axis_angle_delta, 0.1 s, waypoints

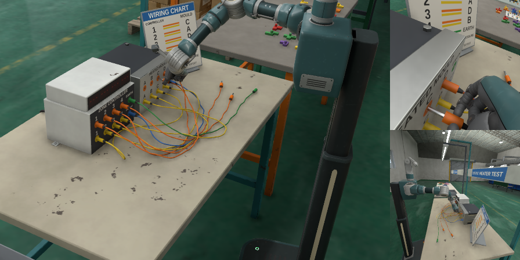R 615 -207 951, 37 -9 -93, -16 -99 3, 3, tips 18 33 106, 18 59 108, 6 45 62, -10 43 56, -22 42 50. Base. Camera 107 1688 1948, 16 -83 -53, -97 -24 7

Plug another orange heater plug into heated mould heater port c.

position: 0.0 0.0 0.0; gripper: 0.0; thumb: 0.0 0.7 -0.3; index: 0.1 -0.8 -0.5; middle: 0.0 0.0 0.0; ring: 0.0 -0.1 0.0; little: 0.1 -0.1 0.1
base: 0.0 0.0 0.0
